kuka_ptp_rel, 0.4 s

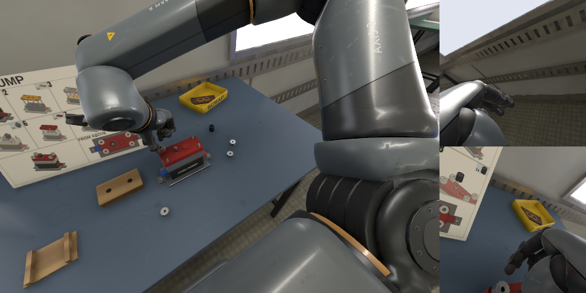R joints 125 55 -105 113 -91 83 -65, 469 -64 954, -1 1 -100, 80 -60 -1, 16, tips 17 24 123, 25 69 125, 6 44 75, -13 40 67. L joints -35 59 64 135 60 -101 45, 312 567 1011, 0 1 -100, -70 -71 -1, 96, tips 17 13 122, 29 -106 123, 6 -107 125, -18 -107 121. Torso joints 533. Base. Camera 117 -41 1286, 57 -35 -74, -52 -85 0

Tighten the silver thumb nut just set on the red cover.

R: PTP_REL {A1 -6.17, A2 17.13, A3 1.17, A4 8.10, A5 -5.61, A6 -26.69, A7 -46.43}
R: GRIP(16.0)
L: PTP_REL {A1 0.07, A2 0.13, A3 0.06, A4 -0.24, A5 0.11, A6 -0.03, A7 -0.10}
SET_torso({t1 -1.2})
